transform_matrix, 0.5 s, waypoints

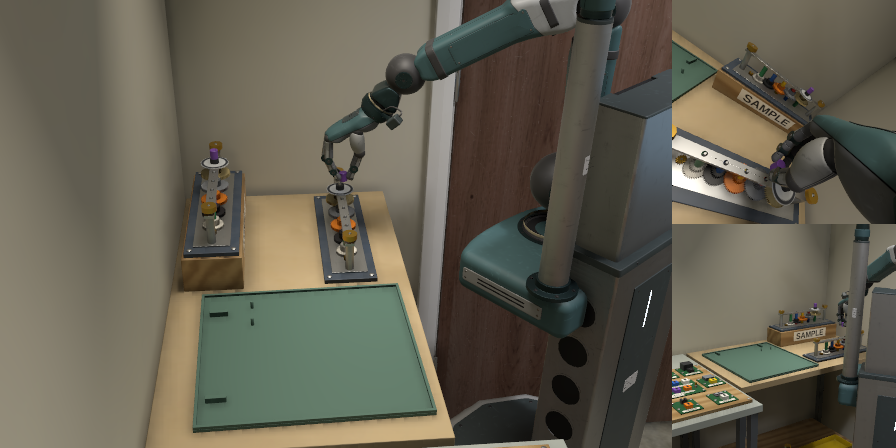R 381 269 940, -1 0 -100, 79 61 0, 7, tips 15 36 125, 24 58 125, 6 58 126. Base. Camera -689 1231 1641, 65 -57 -49, -66 -75 0
matrix: -0.609 0.793 -0.006 0.381 0.793 0.609 0.002 0.269 0.005 -0.004 -1.000 0.940; gripper: 0.007; thumb: 0.015 0.036 0.125; index: 0.024 0.058 0.125; middle: 0.006 0.058 0.126
base: 0.000 0.000 0.000

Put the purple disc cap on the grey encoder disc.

matrix: -0.516 0.857 0.002 0.428 0.857 0.516 -0.002 0.238 -0.003 0.001 -1.000 0.921; gripper: 0.000; thumb: 0.016 0.042 0.123; index: 0.023 0.056 0.125; middle: 0.006 0.053 0.124
